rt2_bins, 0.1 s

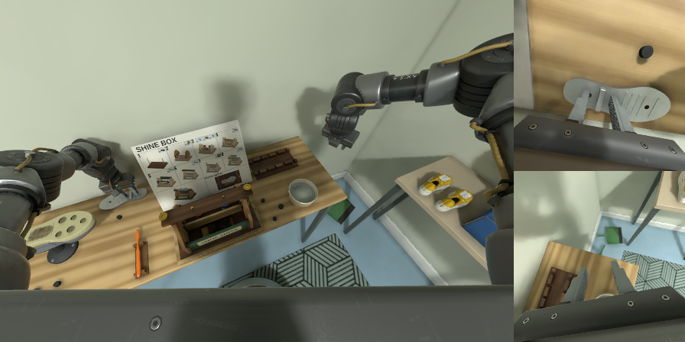R 636 -321 1045, 38 -32 -87, -64 -77 1, 42. L 542 570 826, 0 0 -100, -35 94 0, 36. Base. Camera 124 -1 1556, 60 -1 -80, -1 -100 0

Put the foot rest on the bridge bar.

0 128 128 128 128 128 128 157 128 128 128 128 128 128 255 128 128 128
